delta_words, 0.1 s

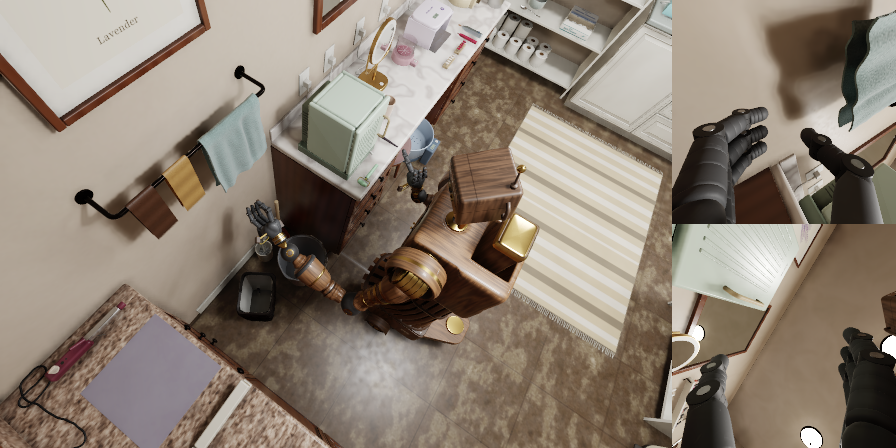R 451 1177 863, -41 -90 17, 29 -31 -91, 126, tips 0 -75 145, 23 74 147, 0 74 147, -23 74 147. L -201 1241 646, -61 -39 69, 51 -86 -4, 37, tips 0 29 145, 23 -27 146, 0 -26 146, -23 -27 146. Camera 2105, 9 90 42, 99 -10 0

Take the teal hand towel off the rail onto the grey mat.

R right 0t500500500i500500500m500500500r500500500 L right 2 up 51 away 7 tipaway 9 cw 1 tipleft 1 open 1t500500500i500500500m500499500r500500500
